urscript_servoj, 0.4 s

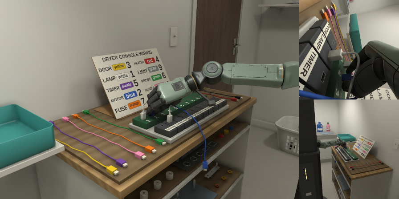R joints 66 13 76 40 -33 -91, 414 -588 924, 10 -69 -72, 96 -12 25, 7, tips 17 38 148, 21 77 150, 8 52 88, -14 49 78. Torso joints 786. Base. Camera 1087 -27 1267, -72 -62 -32, -65 76 0
servoj([1.1578, 0.2295, 1.3291, 0.7013, -0.5784, -1.5916])
rq_move(239)
set_thumb([0.017, 0.038, 0.148])
set_index([0.021, 0.077, 0.150])
set_middle([0.008, 0.052, 0.088])
set_ring([-0.014, 0.049, 0.078])
set_torso([0.786])
set_base([0.000, 0.000, 0.0000])

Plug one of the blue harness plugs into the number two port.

servoj([1.1510, 0.1812, 1.4257, 0.6740, -0.5902, -1.5575])
rq_move(223)
set_thumb([0.024, 0.031, 0.149])
set_index([0.020, 0.078, 0.150])
set_middle([0.008, 0.053, 0.089])
set_ring([-0.014, 0.048, 0.079])
set_base([0.000, 0.000, 0.0002])
